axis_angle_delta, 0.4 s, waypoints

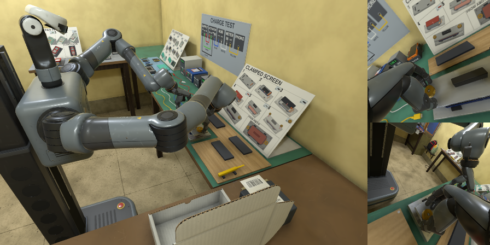R 574 -63 857, 0 0 -100, -47 88 0, 39, tips 17 19 123, 26 75 125, 6 74 125, -13 40 67. L 575 136 857, 0 -1 -100, -96 -28 0, 39, tips 17 -19 123, 26 -74 125, 6 -75 125, -13 -40 67. Base. Camera 228 -766 1398, 30 78 -55, 93 -36 0

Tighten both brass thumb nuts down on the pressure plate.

right position: 0.2 -0.1 0.0; rotation: 0.00 0.01 1.00 49.7; gripper: 3.9; thumb: 0.0 0.0 0.0; index: 0.0 0.0 0.0; middle: 0.0 0.0 0.0; ring: 0.0 0.0 0.0
left position: 0.2 -0.1 0.0; rotation: 0.01 0.00 1.00 49.8; gripper: 3.9; thumb: 0.0 0.0 0.0; index: 0.0 0.1 0.0; ring: 0.0 0.0 0.0
base: 0.0 0.0 -0.1
